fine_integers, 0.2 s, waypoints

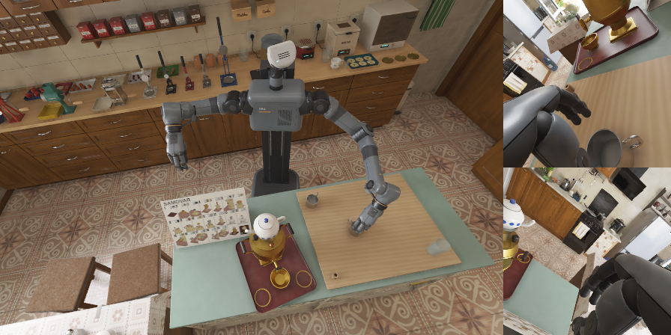R 504 -372 485, 18 3 -98, 97 17 18, 28, tips 17 25 123, 26 69 125, 6 69 124, -13 40 66. L 559 440 112, 0 0 -100, -78 62 0, 76, tips 17 0 123, 28 -93 124, 6 -93 125, -13 -40 66. Base. Camera 1070 33 1238, -59 -12 -80, -10 99 -8
50354,-37208,48467,19374,23119,2129,2786,1672,2482,12329,2557,6945,12467,560,6892,12417,-1309,4003,6650,55919,44033,11165,-13679,28275,-27,7610,1683,-33,12346,2779,-9289,12444,560,-9297,12479,-1311,-4024,6646,0,0,0

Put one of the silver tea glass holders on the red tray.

50335,-37202,48477,19359,23155,2183,2685,1682,2490,12330,2553,6864,12428,560,6908,12424,-1321,4005,6575,55760,44040,7040,-13557,28332,-37,7556,1700,-50,12309,2825,-9292,12441,560,-9334,12395,-1317,-4022,6656,-3,0,7
